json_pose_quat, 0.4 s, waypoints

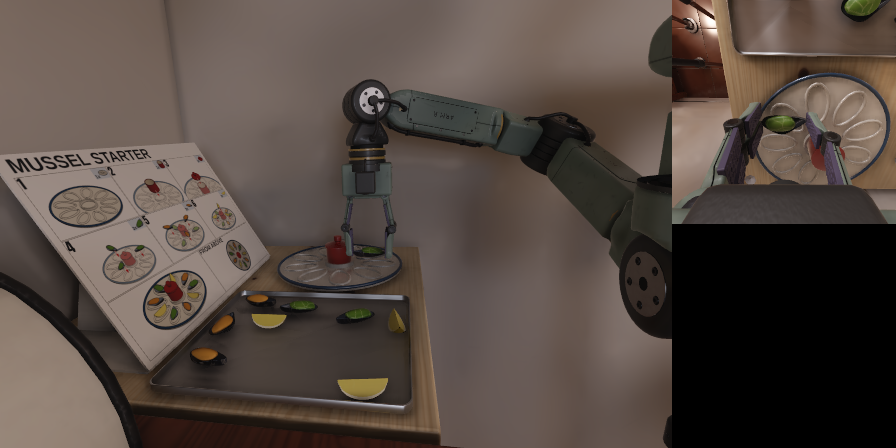R 591 -225 70, 0 4 -100, 100 1 0, 57. Base. Camera 527 411 270, 18 -95 -24, -98 -18 -5
{"arm": {"position": [0.591, -0.225, 0.070], "rotation": [0.014, -0.705, -0.709, -0.016], "gripper": 0.057}, "base": [0.000, 0.000, 0.000]}

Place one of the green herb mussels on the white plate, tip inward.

{"arm": {"position": [0.581, -0.289, 0.056], "rotation": [0.019, -0.711, -0.703, -0.017], "gripper": 0.054}}
